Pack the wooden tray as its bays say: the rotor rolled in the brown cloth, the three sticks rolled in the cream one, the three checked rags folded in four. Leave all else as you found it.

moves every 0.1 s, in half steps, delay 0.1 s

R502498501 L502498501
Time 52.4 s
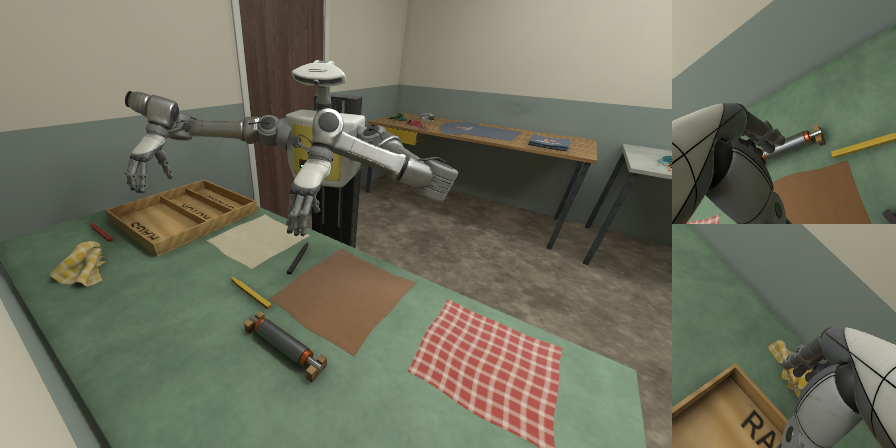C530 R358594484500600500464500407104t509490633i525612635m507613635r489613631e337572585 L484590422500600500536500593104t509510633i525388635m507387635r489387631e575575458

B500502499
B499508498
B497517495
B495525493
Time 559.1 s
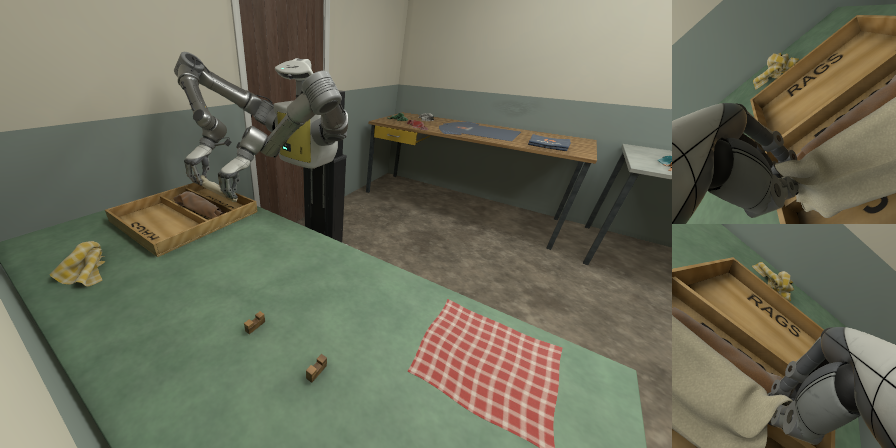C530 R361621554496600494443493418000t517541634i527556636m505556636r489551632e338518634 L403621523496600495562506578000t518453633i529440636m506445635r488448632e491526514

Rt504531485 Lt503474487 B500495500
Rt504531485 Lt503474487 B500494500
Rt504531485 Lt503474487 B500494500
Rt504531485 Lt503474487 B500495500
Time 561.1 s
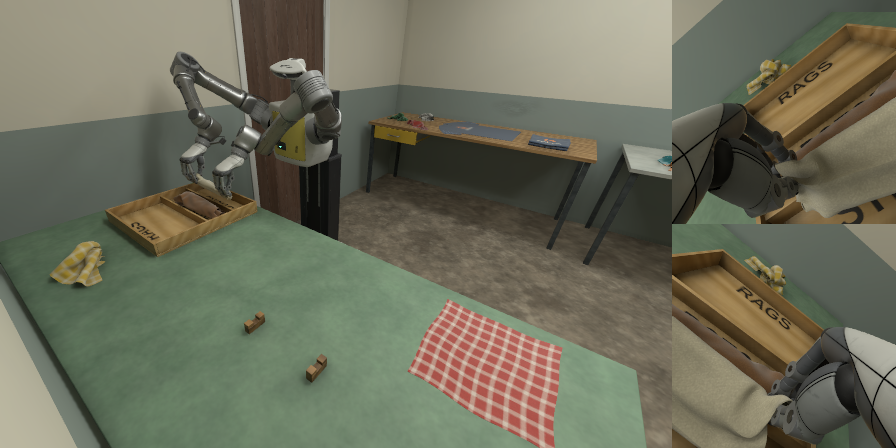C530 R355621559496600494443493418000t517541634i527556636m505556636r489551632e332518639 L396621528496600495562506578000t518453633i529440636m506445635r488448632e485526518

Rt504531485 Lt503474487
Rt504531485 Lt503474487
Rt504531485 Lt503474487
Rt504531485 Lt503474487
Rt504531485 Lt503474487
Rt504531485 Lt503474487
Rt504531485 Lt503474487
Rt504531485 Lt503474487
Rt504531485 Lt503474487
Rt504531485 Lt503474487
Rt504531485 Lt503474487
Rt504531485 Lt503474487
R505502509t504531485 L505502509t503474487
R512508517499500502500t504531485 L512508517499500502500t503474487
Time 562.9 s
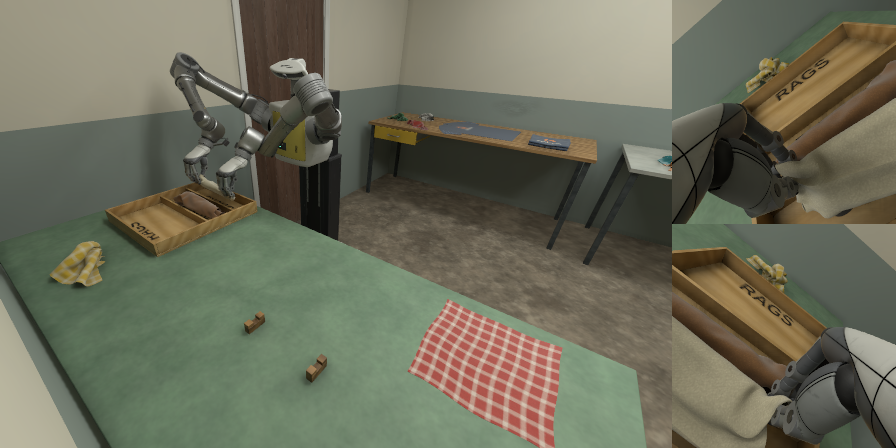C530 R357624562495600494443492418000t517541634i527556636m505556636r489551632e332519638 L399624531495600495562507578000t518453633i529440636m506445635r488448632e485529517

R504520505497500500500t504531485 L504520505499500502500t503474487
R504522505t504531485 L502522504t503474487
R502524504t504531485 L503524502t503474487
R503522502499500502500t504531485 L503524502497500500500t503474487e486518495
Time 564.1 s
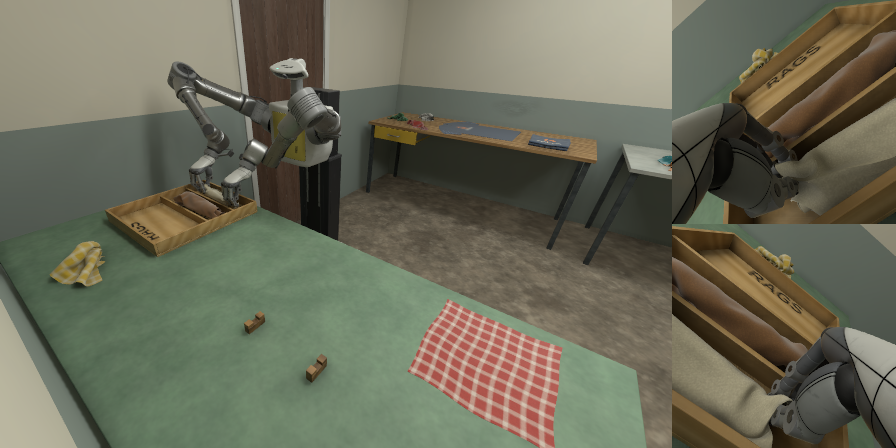C530 R358635564494599492443490419000t517541634i527556636m505556636r489551632e329528632 L400635533494600493562509578000t518453633i529440636m506445635r488448632e480538514

R507506510t504531485e503502492 L505506509t503474487
R507506508t504531485 L507506510t503474487
R507506508501500498500t504531486 L508508509501502498500t503474487
R507506508t504531486 L507508508t503474487
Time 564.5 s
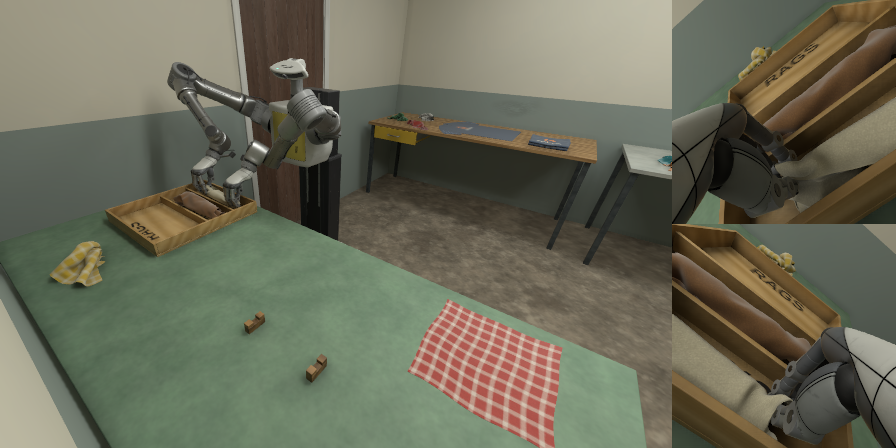C530 R359637566494599492443490419000t517541634i527556636m505556636r489551632e330528631 L401637534494600493562509578000t518453633i529440636m506445635r488448632e480540513

Rt504531486 L504504505503500500500t503474487
Rt504531486 Lt503474487
Rt504531485 L502498504500500500500t503474487
Rt504531485m500489494 Lt503474487
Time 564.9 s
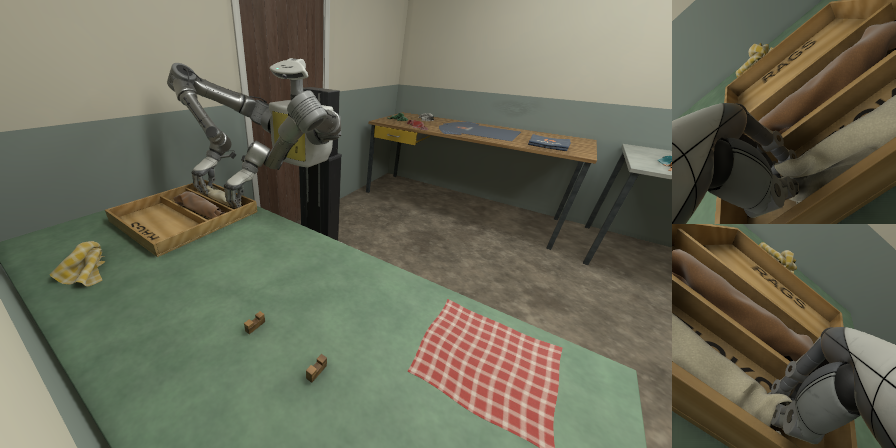C530 R360638566495600492443491419000t517542634i527556636m505556636r489551632e330529631 L402638535494600494562508578000t518453633i529440636m506445635r488448632e480541513

Rt504531486 L500500503t503474487i493519492
Rt503525490i495485494m501492496r500502500 Lt502480492i493515494m500506497r500498500
R502500501t501513496i497494497m501497498r500504500 Lt500493498i495508497m501501499r500495500
Rt500500499i499506500m501505499r500511501 L500498500t499507501i497499499m501493500r500492500
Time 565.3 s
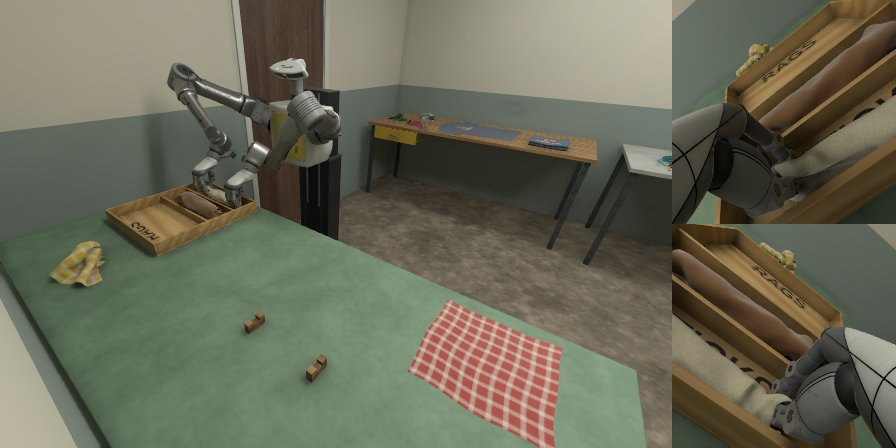C530 R360638566495600492443491419000t517542634i527556636m505556636r489552631e330529631 L402638535495600494562508578000t518453633i528439636m506445635r488448632e480541513

R499498502t500502500i499501499m501502499r500505500 Lt499505501i498503499m501496500
Rt500498500i499502498m501504499r500505500 Lt499508501i498500499m500494500r500493500
R498498499 L500496500t499506501m500497500r500496500
R498498499t499495500i499505499m500506500r500505500 L498496499t499509501i499496499m500495500r500494500
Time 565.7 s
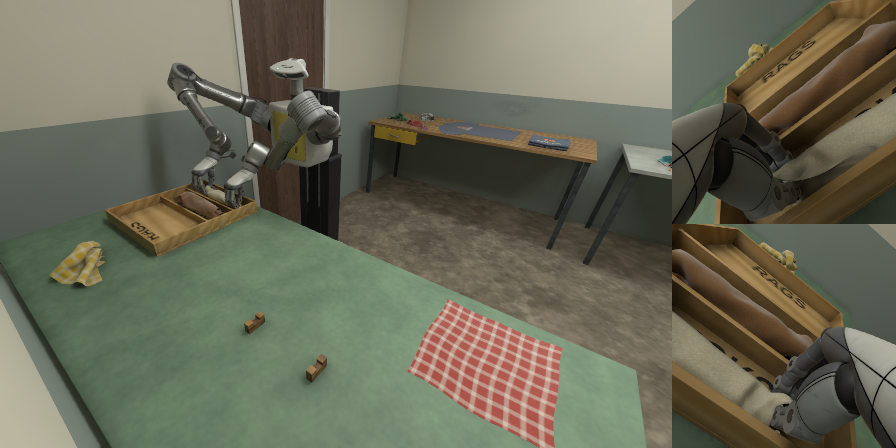C530 R360638566495600492443491418003t517541634i525560636m507560635r489560632e329529631 L402638535495600494563508578004t517459634i525439636m507439635r488440632e480541513

Rt499492500i499509499m500506500r500507500 Lt499508500i500494500m500495500r500494500
Rt499494500i500506500 Lt499503500
Rt500497500i500502501
hold
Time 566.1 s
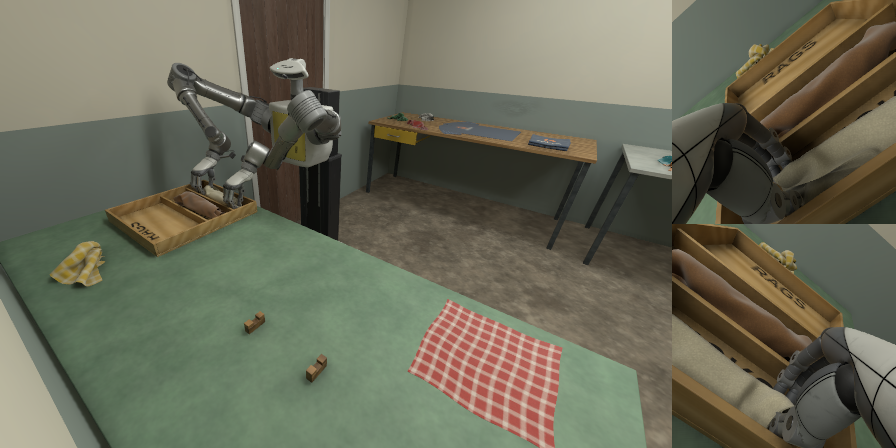C530 R359638566495600492443491418016t516535634i524568634m507567635r489567632e329529631 L401638534495600494563508578017t516466634i524433635m507433635r488432632e480541513

hold
R493496510t500497500 L511498496e508496499
R483496515m500501500 L519496489
R482494517500500500500t499496501 L520494487t500502500
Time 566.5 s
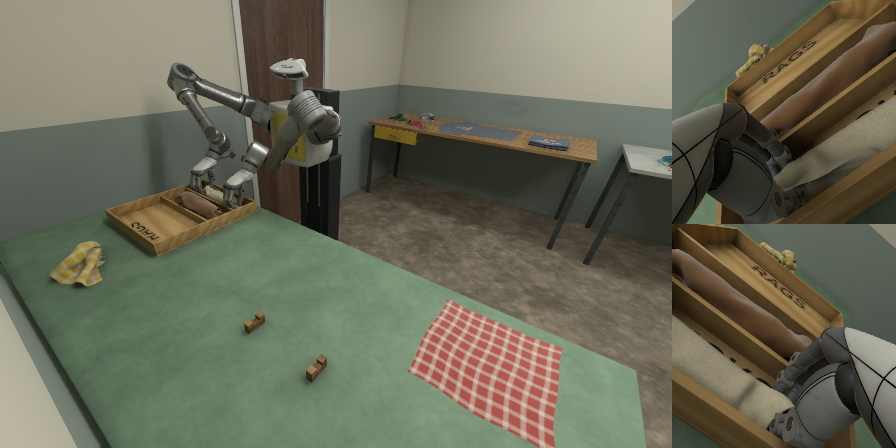C530 R359638566495600492443491418016t516535634i524567635m507567635r489568632e329529632 L402638534495600494563508578017t516466634i525432635m507433635r488432632e481540513

R485490513t499496501i500501500m500502501r500502500 L517490488t500503500i500499500m500499500r500499500
R487474510t499496501 L514476488
R488458509t499496500i500502500 L510458490i500499500m500498500r500498500
R491446505t500499500m500501500r500501500 L506444492i500499500e526454515
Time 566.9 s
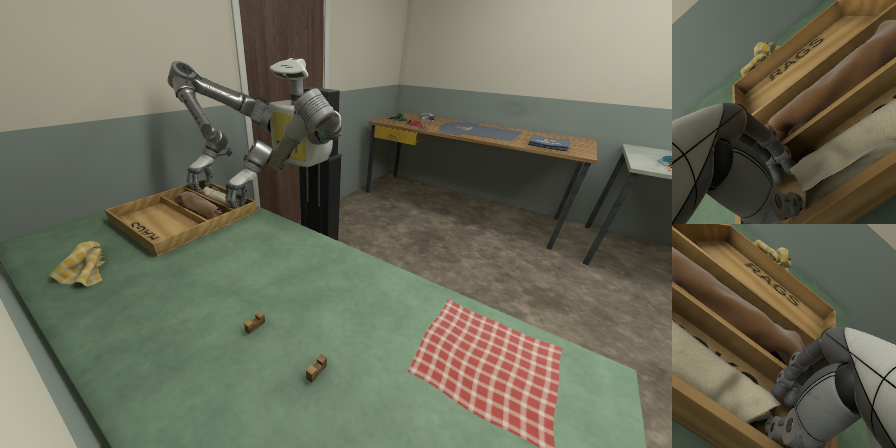C530 R355635569495600493443491418021t515531635i524568635m507569636r489569632e327527637 L406635531495600494563508578021t515468634i525431635m507432635r488431632e487538513

R492440501503500500500t500501500 L502438494501500498500t500501500i500498500m500498500r500498500
R492440497504500498500t500500499i500502500m500502500r500502500 L499440492502500497500t500502500i500497500m500498500r500498500
R492442491505500496500 L494444488504500495500t500501500i500498500
R487446485506500495500t500498500i500503500m500503500r500503500e514468524 L489446484506500495500t500502500i500497500m500497500r500497500
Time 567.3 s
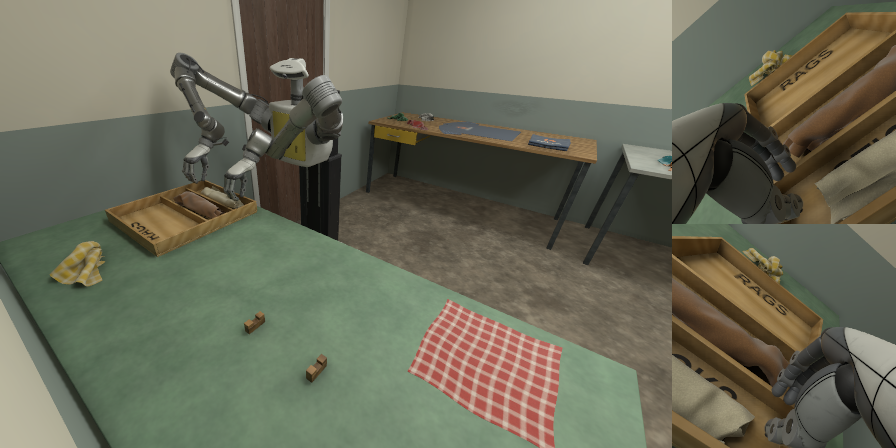C530 R353623569495600494443492418023t515530634i524570635m507570636r489571632e329519645 L406623529495600495563507578024t515470634i525429635m507429635r488429632e493528516

R483446482506500495500 L486446482506500495500i500499500m500498500r500499500
R483446479505500496500t499497500i500503500m500503499r500503500 L486444479505500496500t499503500i500497500m500497500r500497500e508456526
R483450479505500496500m500502500 L486448479504500495500
R490468487502500497500 L490466487
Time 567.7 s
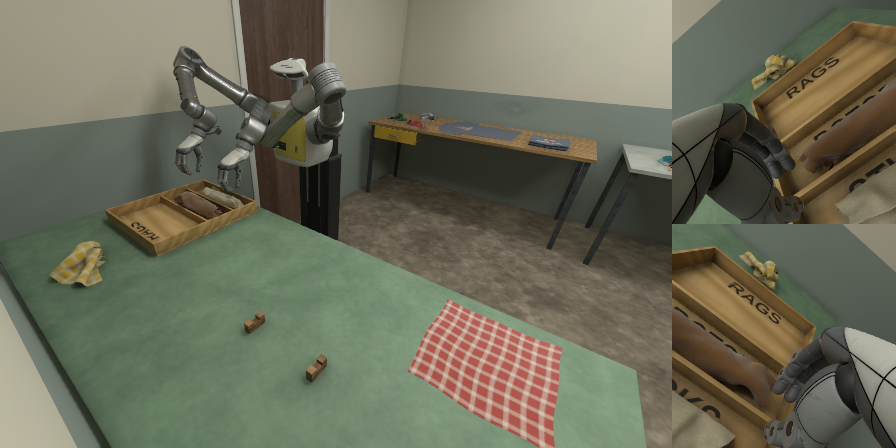C530 R350612565498600499443498418029t515528634i524573635m507573635r489574632e332513651 L403612525499600500563501578029t515472634i525427635m507427635r488426632e496519521

hold
hold
hold
R502498501
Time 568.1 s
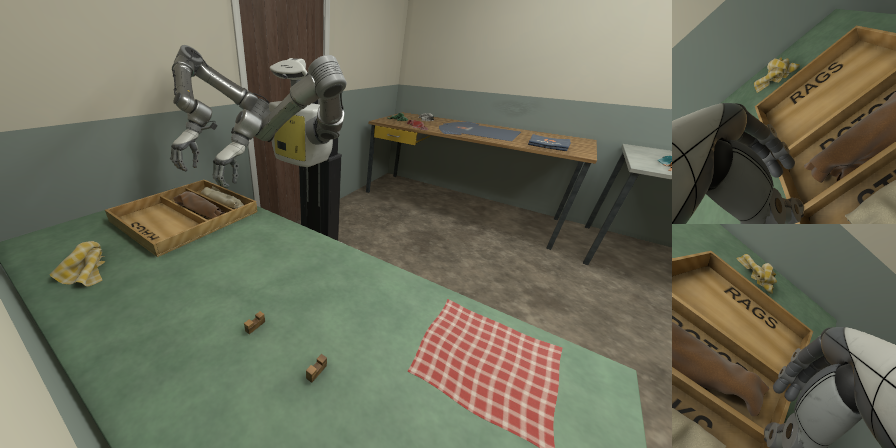C530 R348608563500600500443500418032t515526634i524574635m507575636r489575632e332512652 L402608523500600501563499578032t515473634i525425635m507425635r488425632e496516524

L502498501
B503500500
B511500500
B522500500
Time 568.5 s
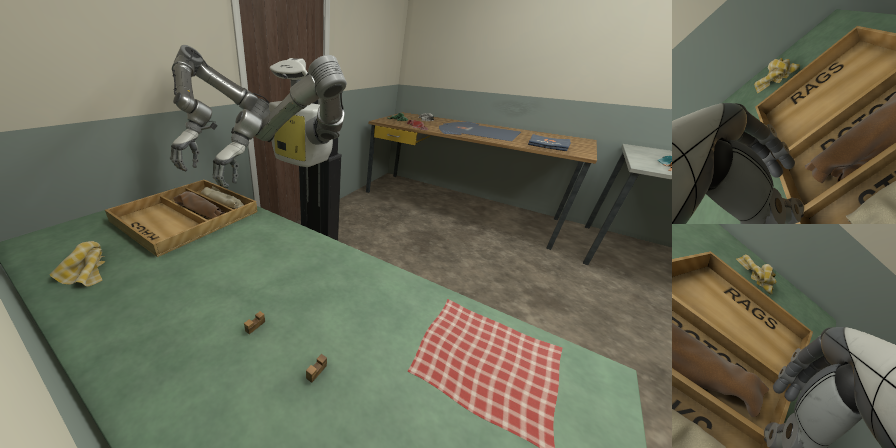C530 R348608563500600500443500418032t515526634i524574635m507575636r489575632e332512652 L402608523500600500563500578032t515473634i525425635m507425635r488425632e496516523

B532500500
B541500500
B546500500
B548501500
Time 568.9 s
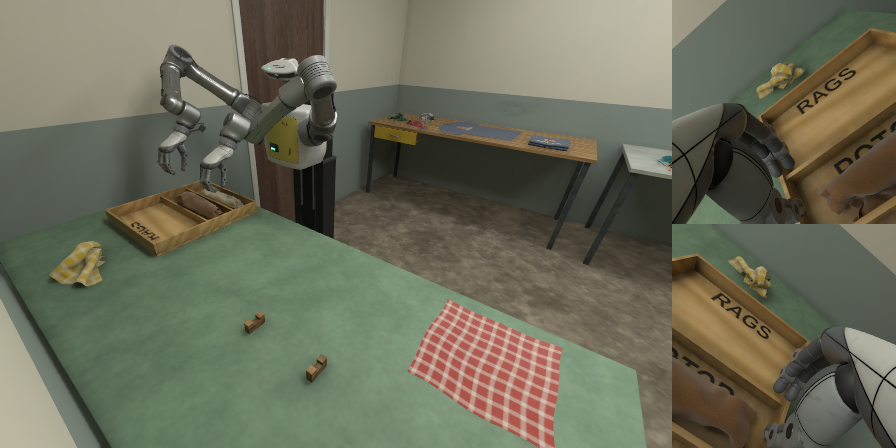C530 R339609551500600500443500418032t515526634i524574635m507575636r489575632e324512641 L392609511500600501563499578032t515473634i525425635m507425635r488425632e488516513

B548501500
B543500499
B536500500
B527500500
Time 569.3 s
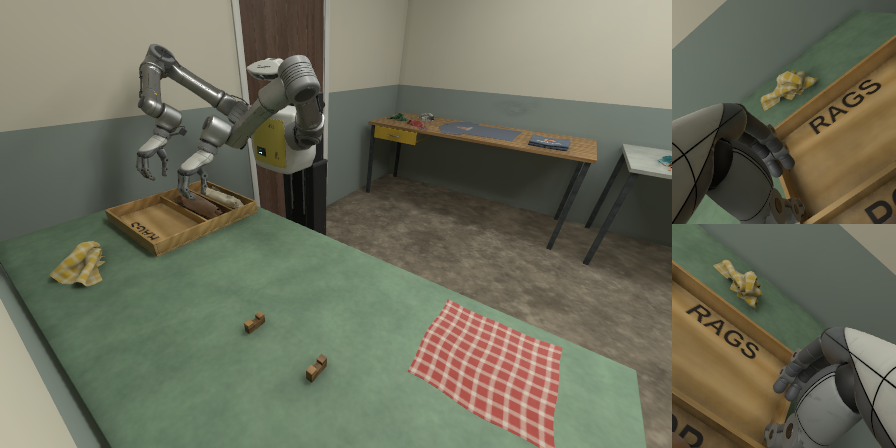C530 R327609535500600500443500418032t515526634i524574635m507575636r489575632e312512626 L381609495500600501563499578032t515473634i525425635m507425635r488425632e476516497

B516500500
hold
hold
hold
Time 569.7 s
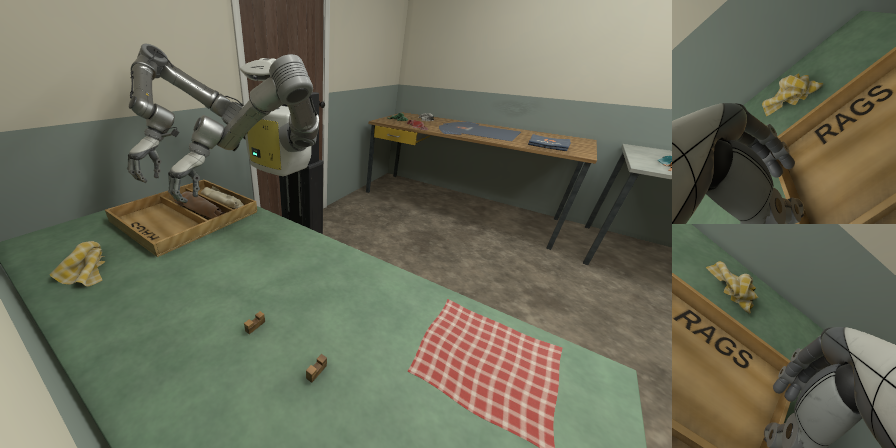C530 R324608531500600500443500418032t515526634i524574635m507575636r489575632e307512620 L378608491500600501563499578032t515473634i525425635m507425635r488425632e472516491

hold
hold
hold
hold
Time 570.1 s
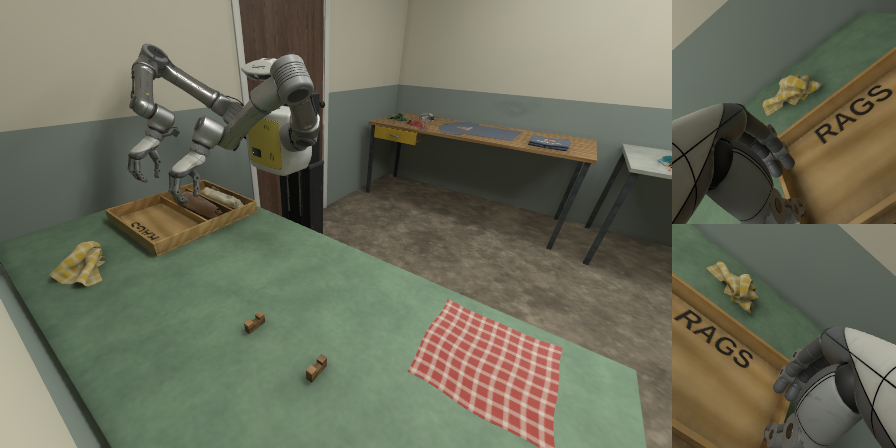C530 R324608531500600500443500418032t515526634i524574635m507575636r489575632e307512620 L377608491500600501563499578032t515473634i525425635m507425635r488425632e471516491

hold
L484500468499502502500i500501500
L466502433m500501500r500501500
L455506417498502503500e474520488
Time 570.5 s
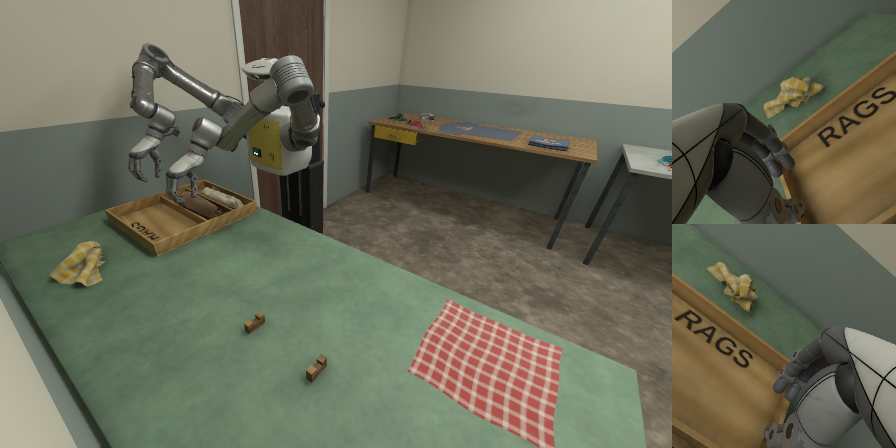C530 R324608531500600500443500418032t515526634i524574635m507575636r489575632e307512620 L375609486500600500563500577032t515473634i525426635m507425635r488425632e471517491

L455508420495502504500t500499500e469522488
L457510424495504504500e467526487
L457510424t500499500i500501500r500501500e468530486
L457512424496502505500e463532486
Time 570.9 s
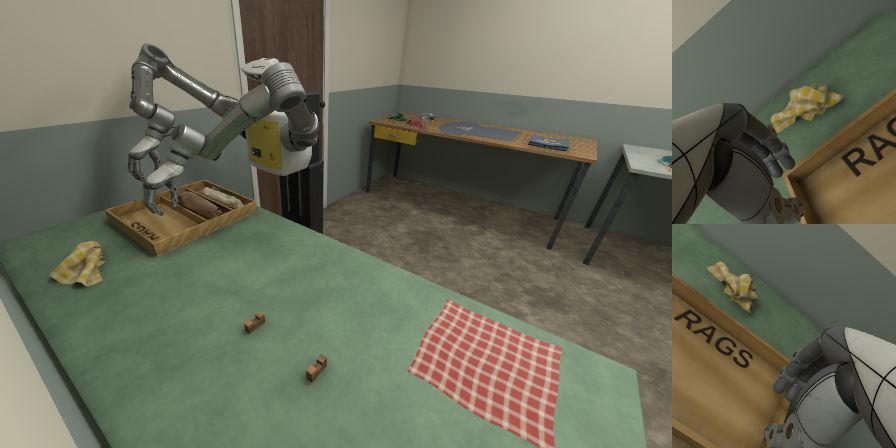C530 R324608531500600500443500418032t515526634i524574635m507575636r489575632e307512620 L366611469499600498565502576030t515472634i525426635m507426635r488425632e465521488

L457514424495502506500t500499500m500501500e460534487
L456516426e456536489
L456518426495502504500e453540489
L457520429495504504500e449542491
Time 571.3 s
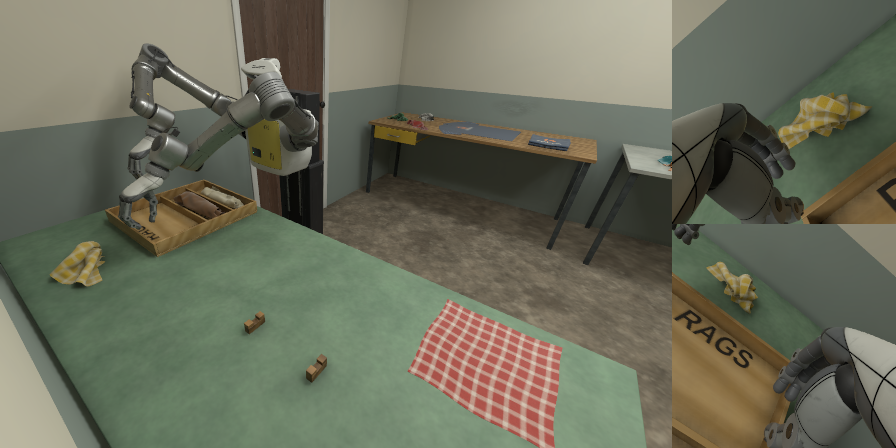C530 R324608531500600500443500418032t515526634i524574635m507575636r489575632e307512620 L356614453497600497566504575029t515472634i525427635m507427635r488426632e457527486

L457522429498504503500e445542496
L455526430498504503500e440548496
L454530432
L456536433497504500500
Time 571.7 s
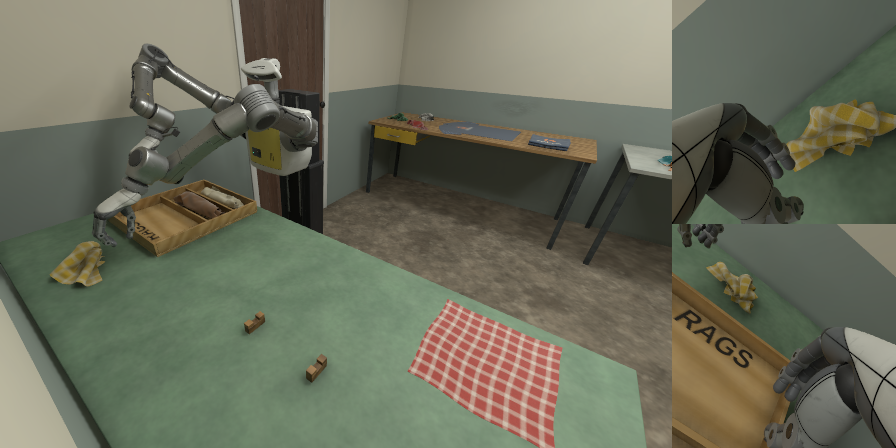C530 R324608531500600500443500418032t515526634i524574635m507575636r489575632e308512620 L347620437496600496568506573029t515471634i525427635m507427635r488426632e446535485

L456540433
L454542432498502503500
L456542439498502503500
L475528463
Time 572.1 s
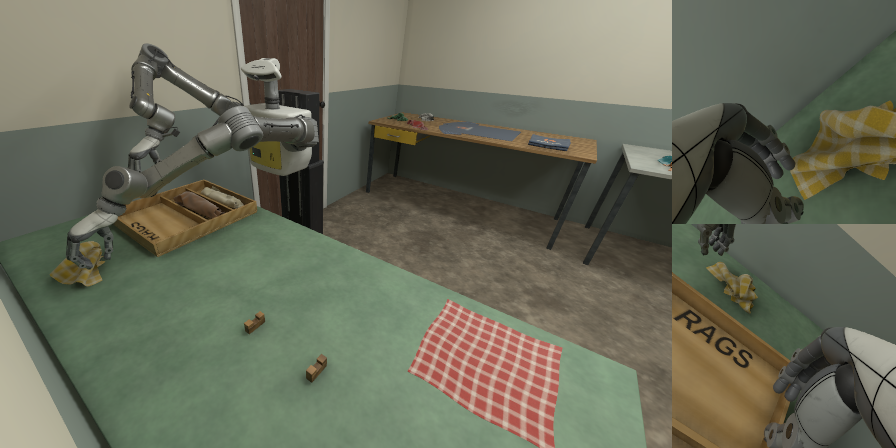C530 R324608531500600500443500418032t515526634i524574635m507575636r489575632e307512620 L337629423495600497570506571028t515471634i525427635m507427635r488426632e433550485

L494508488
hold
hold
hold
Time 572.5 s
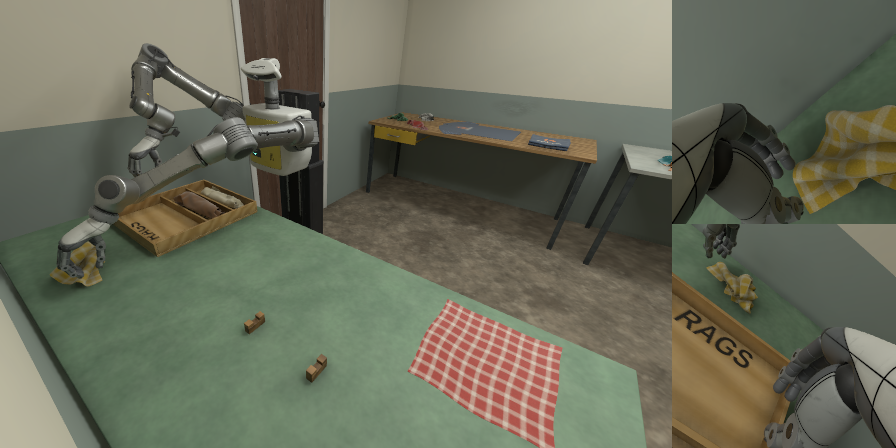C530 R324608531500600500443500418032t515526634i524574635m507575636r489575632e307512620 L335631419495600496570506571028t515471634i525427635m507427635r488426632e428558486

L500500503
L498504503
L490512503500502500500
L488516503t500501500m500499500r500499500
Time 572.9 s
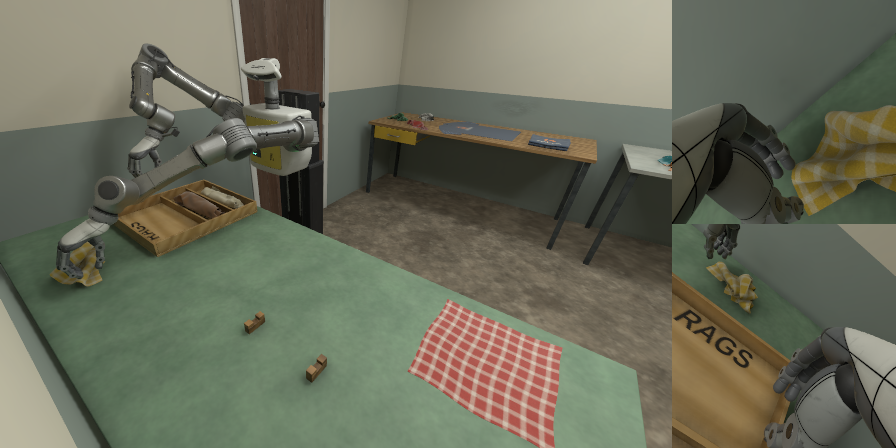C530 R324608531500600500443500418032t515526634i524574635m507575636r489575632e307512620 L334632419495600496570507571028t515471634i525427635m507427635r488426632e427558487

L488518503
L492516504
L498514503
L502514504
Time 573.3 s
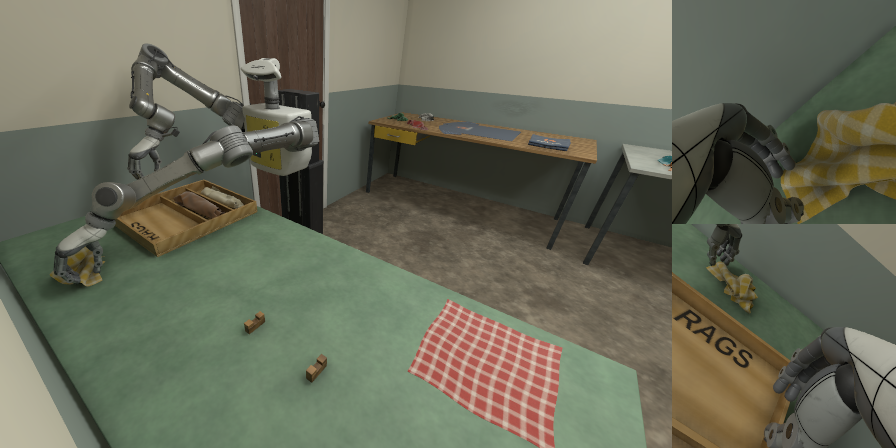C530 R324608531500600500443500418032t515526634i524574635m507575636r489575632e307512620 L331636419495600496571506570030t515472634i525427635m507426635r488425632e423564488

L505514504
L503512502
L503512502
L504512505e485514506
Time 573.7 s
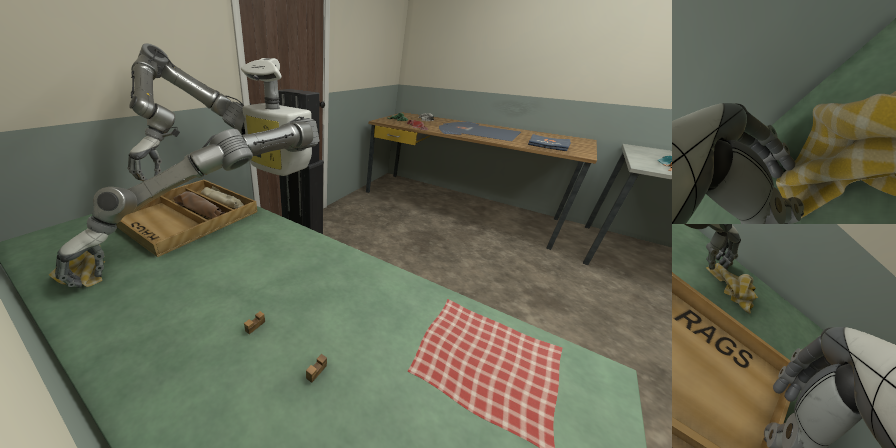C530 R324608531500600500443500418032t515526634i524574635m507575636r489575632e307512620 L331640419495600496571506570030t515472634i525427635m507426635r488425632e422567488

L505510504
L504506505
hold
hold
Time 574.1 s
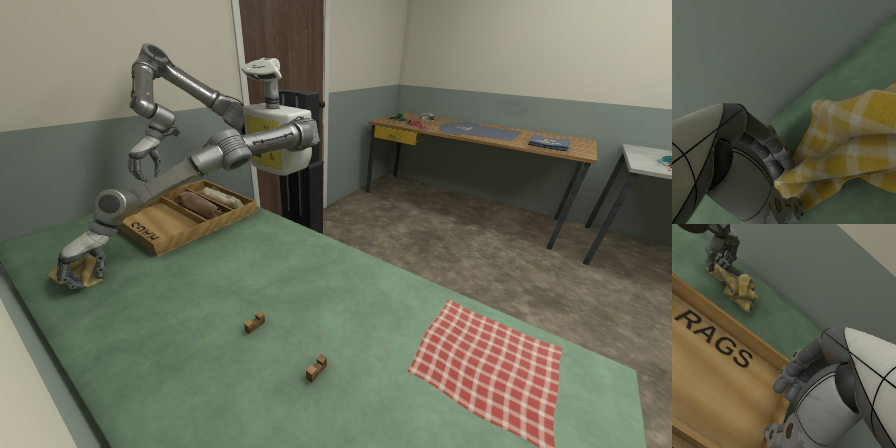C530 R324608531500600500443500418032t515526634i524574635m507575636r489575632e307512620 L331641419495600496571507570029t515472634i525427635m507426635r488425632e421567489

hold
Lt500497500i500503500m500503500r500504500
Lt501496500i500505500m500507500r500506500
Lt501495500i500505500m500505500r500506500
Lt501495500i500505500m500505500r500506500
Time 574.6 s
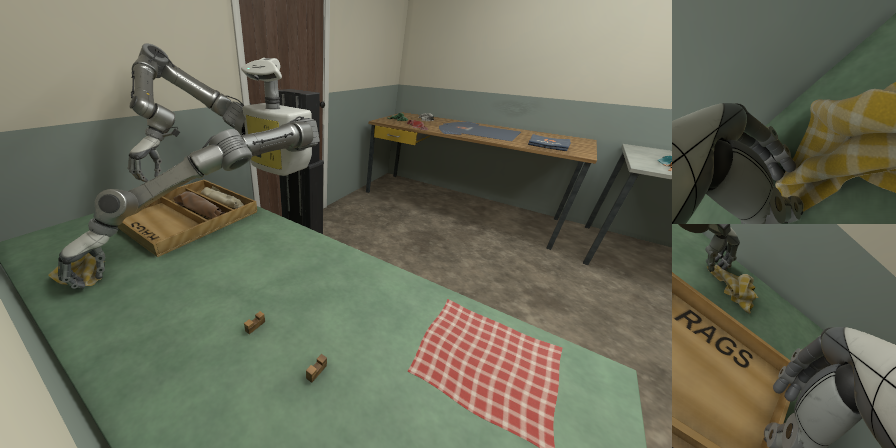C530 R324608531500600500443500418032t515526634i524574635m507575636r489575632e307512620 L331641419495600496571506570024t515471634i525431635m507431635r488430632e421567489

L502506501t501495500i500505500m500504500
Lt501494500
Lt501496500i500501500m499500500r500501500
Lt502485496i499506498m500503499r500504500
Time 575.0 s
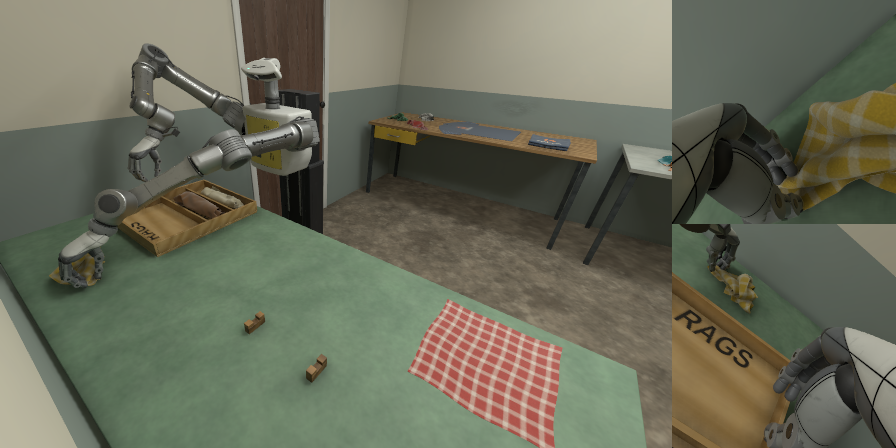C530 R324608531500600500443500418032t515526634i524574635m507575636r489575632e307512620 L331641419495600496571506570017t515469635i525436635m507435635r488435632e421567489

Lt503475491i498513495m500507497r500507500
Lt503469487i498516493m500510496
Lt502478490
Lt501480491i498513495
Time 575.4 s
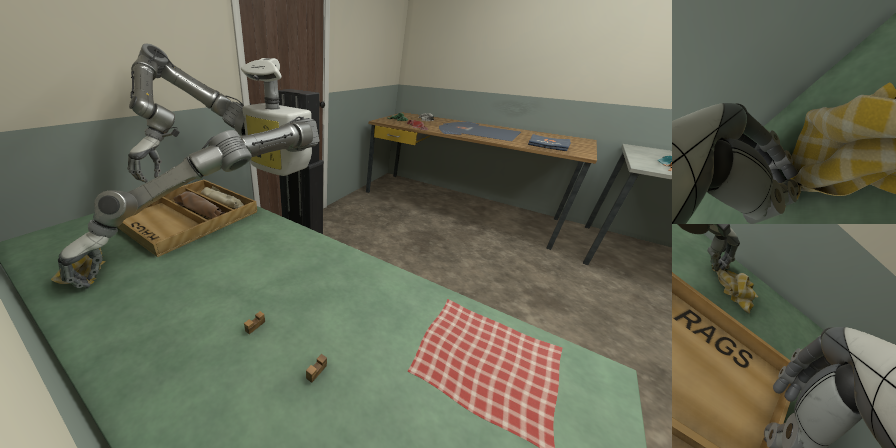C530 R324608531500600500443500418032t515526634i524574635m507575636r489575632e307512620 L331642419495600496571506570000t518455631i524441634m506440633r488441632e421568489

Lt501480491
Lt502480491i498514495m500506498r500501500
Lt502479490i498515494r500502500
L505498504t502479490i498516494
R503496500 L504494505t502478490m499507498
R501494498 L504488505t502478490r500501500
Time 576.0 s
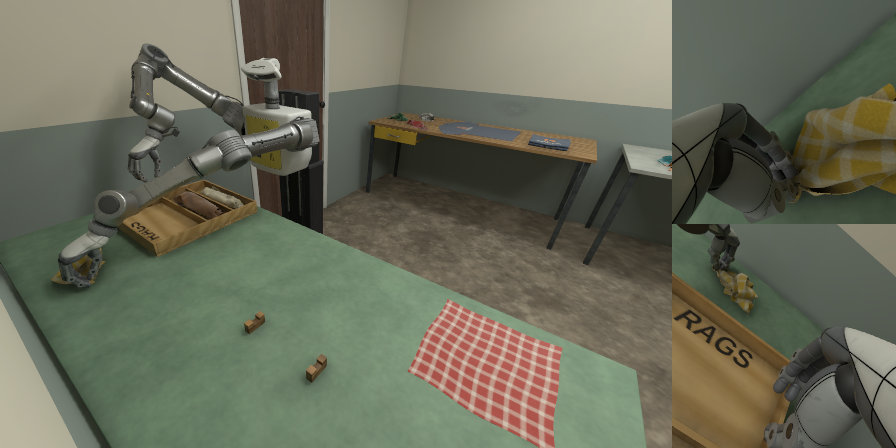C530 R324608531500600500443500418032t515526634i524574635m507575636r489575632e307512620 L331641419495600496571507570000t518455631i524441635m507441634r488444632e421568489

R501492498 L505480504t502478490i497516493r500501500
R501492498498500499500i500501500m500501500r500501500 L505472504t502478490i497517493m500505498r500502500
R500492500495500496500 L505468506499498502500t502478490i497518493
R498492499492500491500t500499500i500502500r500501500 L507462508498498503500t502478490
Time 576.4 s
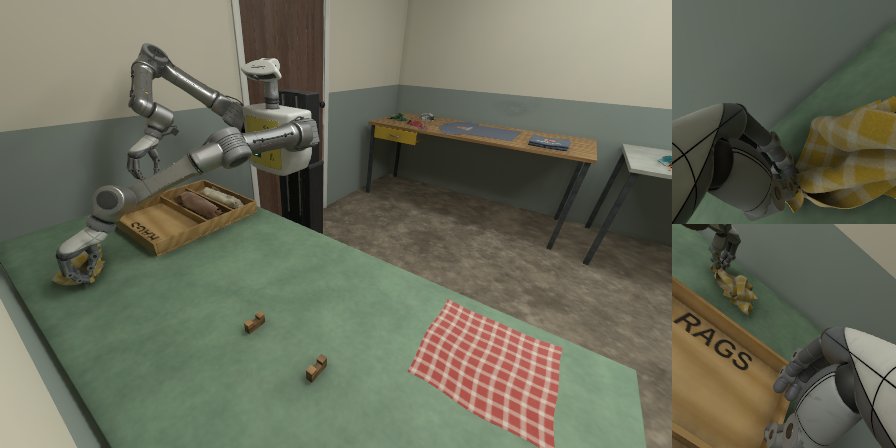C530 R324607530501600499443500418032t515526634i524575635m507575636r489576632e307512620 L331637419495600496571507571000t518453631i525440635m506447632r488445632e422565489

R496490495489498489500 L507448508495498504500t502478490i496519492m500502499r500501500
R493488490487498487500t500498500m500502500r500502500 L507436510495500504500t502478490m500503499r500501500
R493488487485498486500 L509426515496500505500t502478489i495520492r500502500e516446499
R492486484485498486500t500498500i500501500 L511418516496498505500t502479489
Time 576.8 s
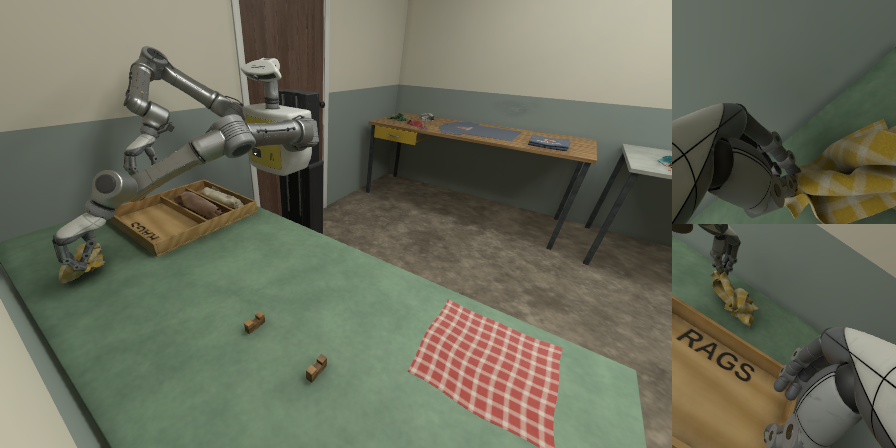C530 R323605528509599491443498418035t514525634i524576635m507577636r489577632e304514625 L331626420493599492570511571000t519451631i527439636m506448632r488447632e426556487

R492486481485498486500 L512408517496498505500t502478489
R491486478484500488500t500498500i500502500m500501500r500501499 L514406518496498505500t502478489i497522491m500503499
R491488478484500488500 L513404520t502478489e520444510
R491488478485498486500t500498500i500502500m500502499r500502500 L513406520498500503500t502478489i498523490e517446513
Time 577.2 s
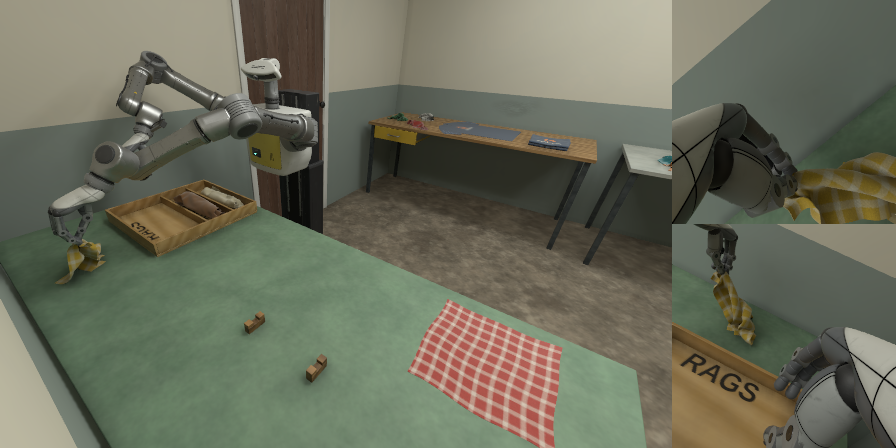C530 R321602523519596481444494417038t514523634i525578635m507578636r489578631e301518629 L333607423489599489568516572000t519451631i523438637m506449632r488448632e433541488

R493488477485498486500 L515406519496498505500t502478489r500501500e523448513
R494488478485498486500t500498500i500502500m500502500r500502500 L517412521496498505500t502478489e524454511
R496490479485498486500 L517416521495498504500t502478489e523458513
R496492479487498487500m500502500r500502500 L519422522495500504500t502479489e523460513
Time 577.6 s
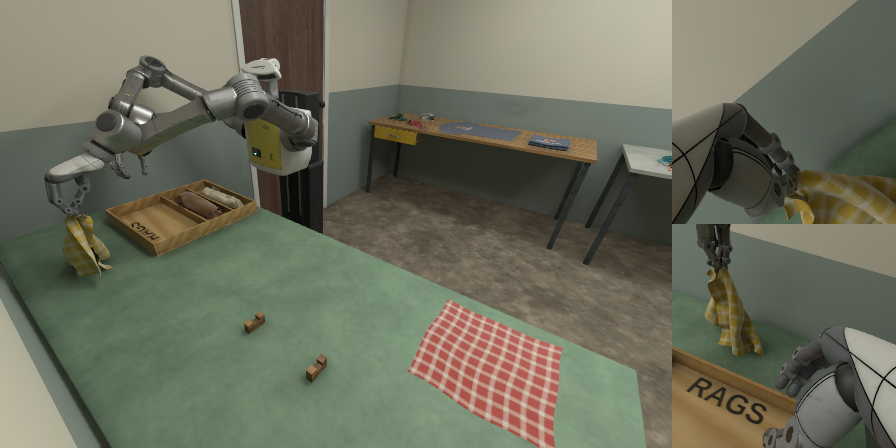C530 R320600518529592472445492417042t514521634i525580635m507580635r488581631e298523631 L335588427486598486567520572000t519450631i526438637m506450632r488449632e439528491

R497492480489498489500t500499500r500501500 L519426525496500505500t502479489
R500492480490498487500t500498500i500501500r500501500 L522430527495498506500t502479489
R501492478488498486500r500501500 L525430530494498505500t502479489
R503492477487496487500i500502500m499501500 L526430532494500505500t502479489
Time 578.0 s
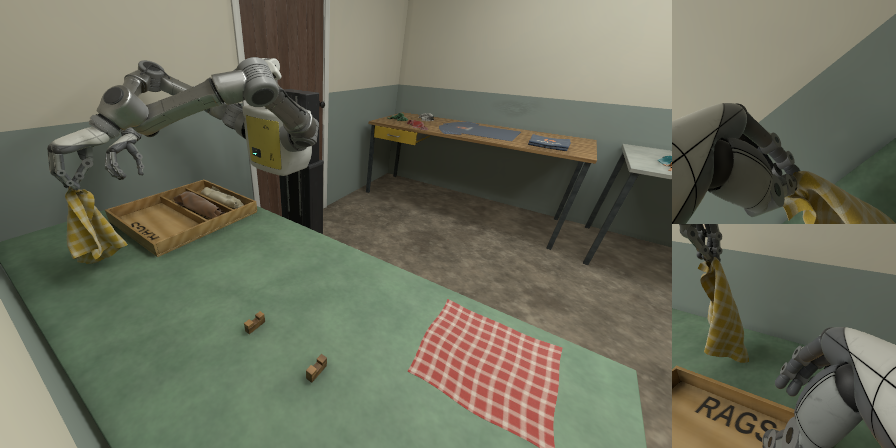C530 R319598513538586466445491417045t514520634i525581635m507582635r488582631e296527631 L339572432482597481565526571000t519450631i526438637m506450632r488449632e446519494

R501492476489496489500r500501500 L526430535494500505500t502479489e532462517
R503494477490498487500t500499500m500502500r500502500 L530434536496498505500t502479489e533462520
R504494475488498486500 L532434540496498505500t502479489e535464520
R507494475487498487500t500498500i500501500 L534434541494500505500t502479489e541468519
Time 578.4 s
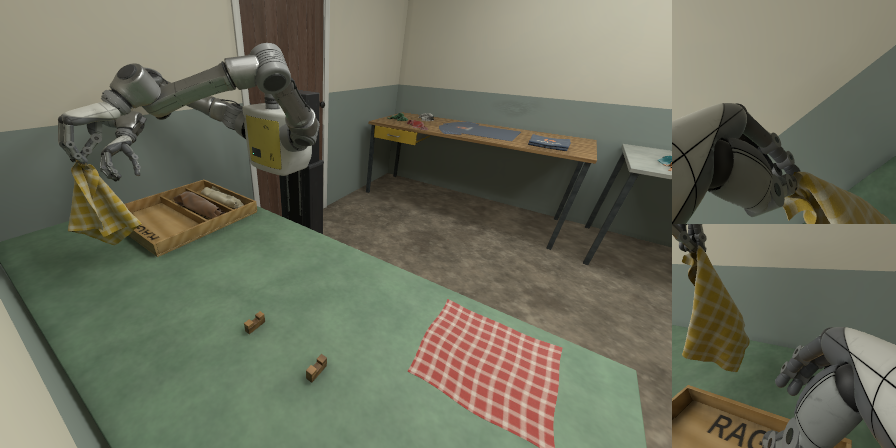C530 R319597507546579460446489416048t513519634i525583635m506583635r488584631e293534630 L344558439479595477563532571000t519450631i526438637m506450632r488449632e455510498

R507494475489498489500 L534436544494500505500t502479489
R507496475489498489500t500498500i500502500m500501500r500501500 L537438547496498505500t502479489
R507496475488498486500 L539438548496498505500t502479489
R508496473488496486500i500502500m500502500r500502500 L538436549495498504500t502479489
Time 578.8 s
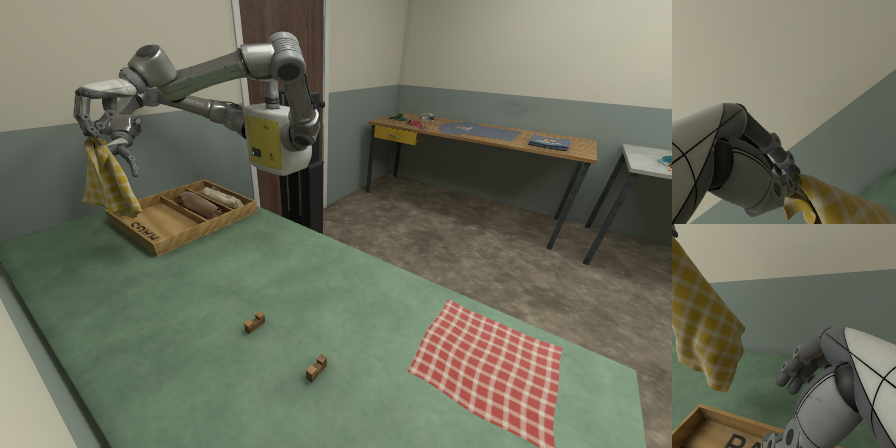C530 R321596501554572455447488416051t513517634i525584635m507584635r488585631e290543628 L351544448475593472561538570000t519450631i526438637m506450632r488449632e466503502

R509496472487496487500t500499500 L539438551494498505500t502479489e540474526
R509498479490498490500 L532454540t502479489
L517476521t502479489
R504498498 Lt502479489
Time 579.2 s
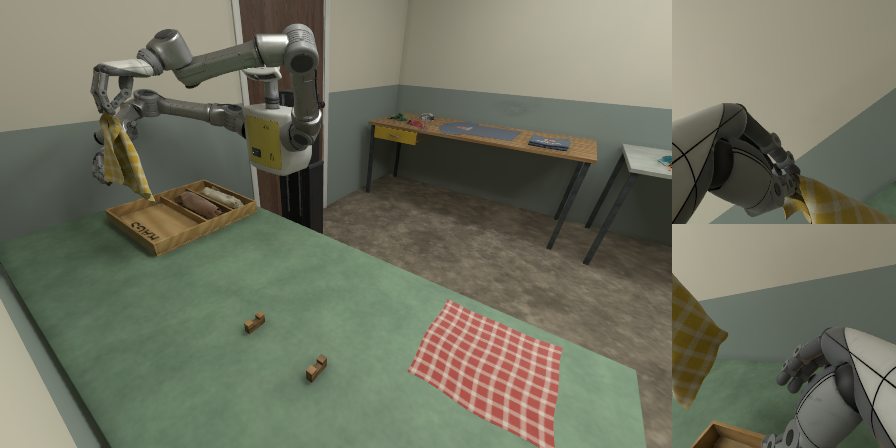C530 R322595496560564452448486416053t513516634i525586635m507586635r488586631e287555626 L358533457472591468559542569000t519450631i526438637m506450632r488449632e476497507

Lt502479489
Lt502479489
Lt502479489
Lt502479489
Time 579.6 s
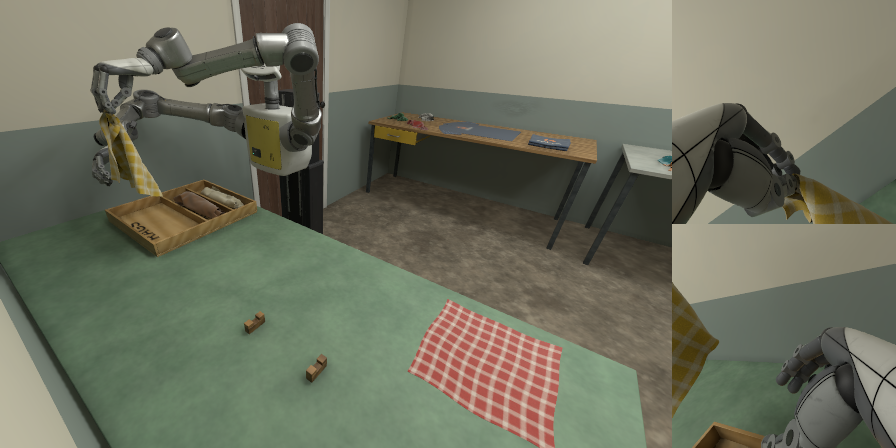C530 R322595496560563452448486416053t513516634i525586635m507586635r488586631e287556625 L358533457473591469559541569000t519450631i526438637m506450632r488449632e476497508

R504498501 L506496502t502479489
R504498501 Lt502479489
Lt502479489
Lt502479489
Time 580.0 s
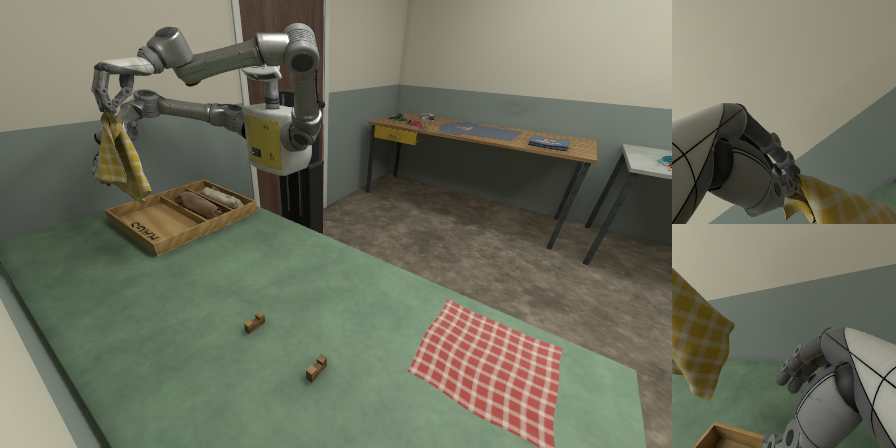C530 R322595496560563452448486416053t513516634i525586635m507586635r488586631e287556625 L358533457473591469559541569000t519450631i526438637m506450632r488449632e476497508

Lt502479489
Lt502479489
Lt502479489
Lt502479489
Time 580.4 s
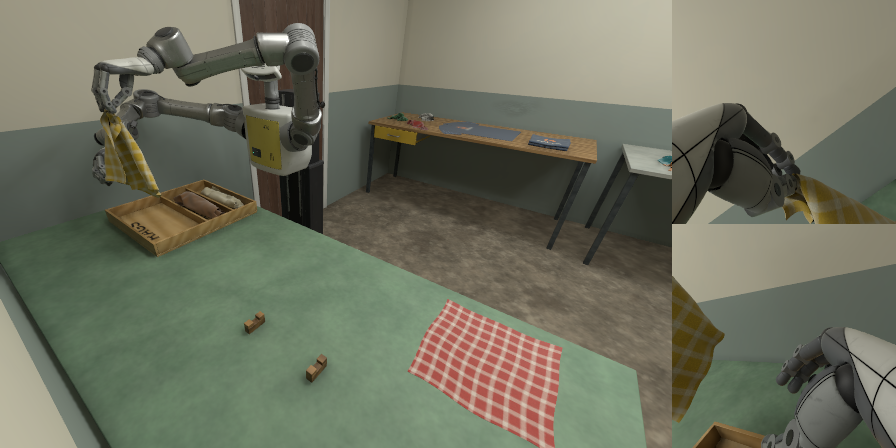C530 R322595496560563452448486416053t513516634i525586635m507586635r488586631e287555625 L358533457473591469559541569000t519450631i526438637m506450632r488449632e476497508

Lt502479489
Lt502479489
Lt502479489
Lt502479489
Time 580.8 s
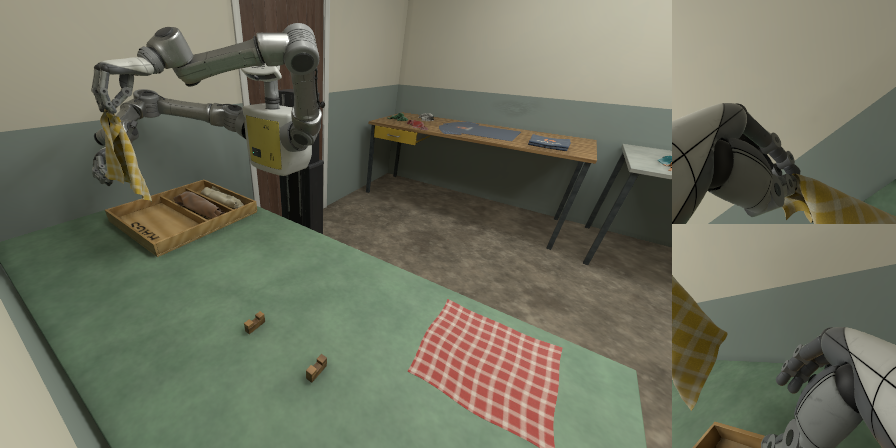C530 R322595496560563452448486416053t513516634i525586635m507586635r488586631e287555625 L358533457473591469559541569000t519450631i526438637m506450632r488449632e476497508

Lt502479489
Lt502479489
Lt502479489
Lt502479489
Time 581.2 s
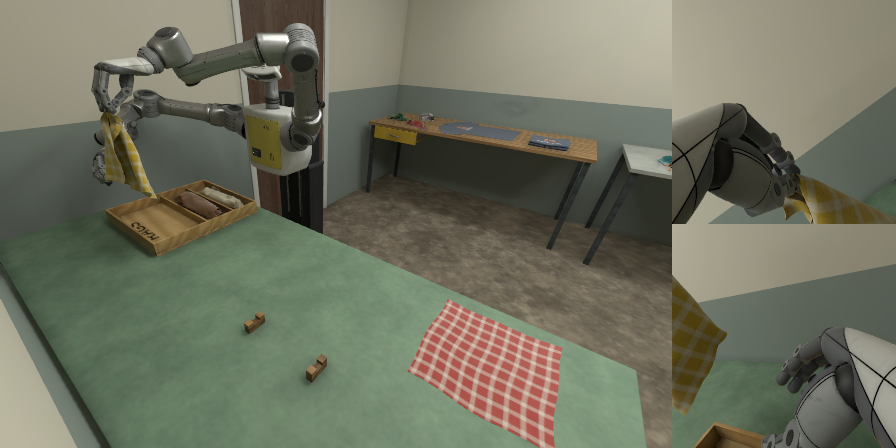C530 R322595496560564452448486416053t513516634i525586635m507586635r488586631e287555625 L358533457473591469559541569000t519450631i526438637m506450632r488449632e476497508

Lt502479489
Lt502479489
Lt502479489
Lt502479489
